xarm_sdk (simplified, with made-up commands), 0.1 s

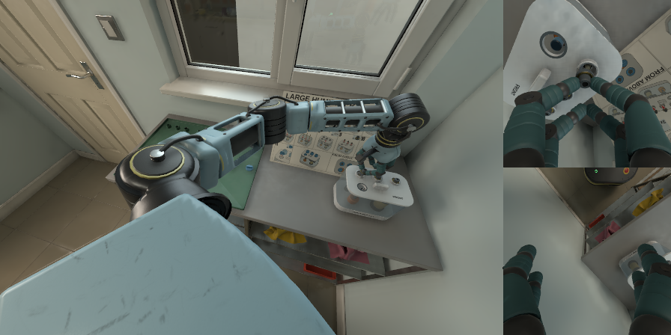R 432 -199 334, 0 0 -100, 0 100 0, 112, tips 19 -66 131, 19 66 131, -19 66 131, -19 -66 131. L 617 111 167, 24 -5 -97, 19 98 0, 9, tips 18 10 131, 19 -15 130, -19 -6 131, -19 5 131. Base. Head 54 52. Camera 99 60 605, 36 50 -79, 81 -59 0
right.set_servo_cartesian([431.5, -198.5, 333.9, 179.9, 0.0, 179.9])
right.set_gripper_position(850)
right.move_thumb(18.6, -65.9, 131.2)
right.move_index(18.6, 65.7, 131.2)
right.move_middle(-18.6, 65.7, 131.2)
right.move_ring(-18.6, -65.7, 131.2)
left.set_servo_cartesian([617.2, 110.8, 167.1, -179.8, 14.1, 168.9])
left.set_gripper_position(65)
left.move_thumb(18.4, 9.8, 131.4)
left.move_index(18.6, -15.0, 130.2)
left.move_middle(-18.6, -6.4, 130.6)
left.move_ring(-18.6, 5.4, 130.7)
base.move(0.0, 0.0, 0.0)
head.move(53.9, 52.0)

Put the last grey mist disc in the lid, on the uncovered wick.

right.set_servo_cartesian([431.4, -198.5, 334.0, 179.9, 0.0, 179.9])
left.set_servo_cartesian([616.5, 111.6, 167.2, -179.8, 14.1, 168.9])
left.set_gripper_position(0)
left.move_thumb(18.4, 4.1, 129.4)
left.move_index(18.6, -5.7, 126.7)
left.move_middle(-18.6, 2.9, 126.4)
left.move_ring(-18.6, -3.7, 126.5)
base.move(-0.1, 0.1, 0.0)
